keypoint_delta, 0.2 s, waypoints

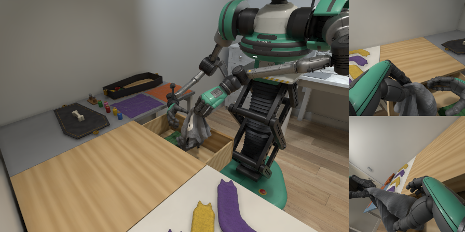R 24 490 834, 69 7 -72, -72 1 -70, 84, tips 15 -3 125, 21 96 125, 4 96 126, -13 96 122, -27 94 107. L 80 408 756, -45 84 31, 71 12 70, 3, tips 15 -36 126, 21 -53 126, 4 -53 126, -12 -47 122, -27 -48 110. Base. Camera 1330, -2 50 87, 100 5 0

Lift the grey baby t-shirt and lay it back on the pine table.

R507507492498490497504490504t500501500i500499500m500500500r500500500l499503499 L500500500497499497503500503t502473489i499516494m501509496r500500500l500500500
